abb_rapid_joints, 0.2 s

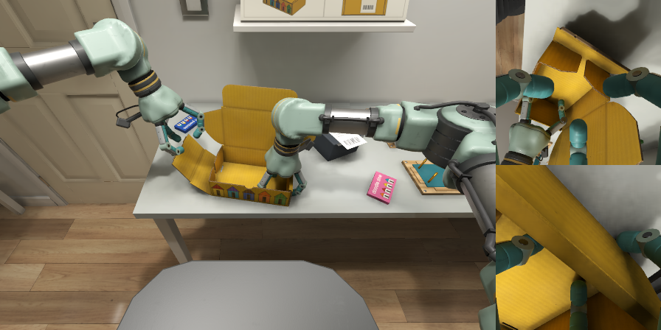R joints 86 25 -97 97 113 -94 -85, 499 -82 14, 2 5 -100, -99 -10 -3, 66, tips 0 -42 145, 39 25 144, -30 18 144. L joints 99 39 -96 88 141 -92 -54, 534 156 146, -6 -34 -94, 61 74 -30, 49, tips 0 33 134, 28 -16 134, -28 -16 134. Torso joints 274. Base. Head 0 47. Camera 101 0 530, 68 0 -73, 0 -100 0
T_ROB_R: MoveAbsJ [86.1,25.5,-97.0,97.4,113.2,-94.4,-84.9], vmax, fine, tool0;
T_ROB_R: g_MoveTo 66.0;
T_ROB_R: Set_thumb [0.0,-42.0,144.7];
T_ROB_R: Set_index [39.2,24.8,143.6];
T_ROB_R: Set_middle [-29.7,17.6,143.8];
T_ROB_L: MoveAbsJ [99.4,39.0,-96.4,87.7,140.8,-92.4,-53.8], vmax, fine, tool0;
T_ROB_L: g_MoveTo 48.6;
T_ROB_L: Set_thumb [0.0,32.7,133.9];
T_ROB_L: Set_index [28.0,-16.2,134.1];
T_ROB_L: Set_middle [-27.6,-15.9,134.3];
Set_torso [274.4];
Set_base [0.0,0.0,0.0];
Set_head [0.0,47.1];

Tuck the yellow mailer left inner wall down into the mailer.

T_ROB_R: MoveAbsJ [84.1,25.1,-97.3,96.1,112.7,-93.6,-86.4], vmax, fine, tool0;
T_ROB_R: g_MoveTo 67.8;
T_ROB_R: Set_thumb [0.0,-42.0,145.8];
T_ROB_R: Set_index [35.8,20.3,144.6];
T_ROB_R: Set_middle [-37.1,21.5,146.4];
T_ROB_L: MoveAbsJ [95.8,44.3,-92.6,84.1,140.5,-99.6,-73.0], vmax, fine, tool0;
T_ROB_L: g_MoveTo 57.0;
T_ROB_L: Set_thumb [0.0,36.7,138.9];
T_ROB_L: Set_index [31.3,-18.1,137.3];
T_ROB_L: Set_middle [-31.4,-18.3,137.5];
Set_head [-0.1,47.1];
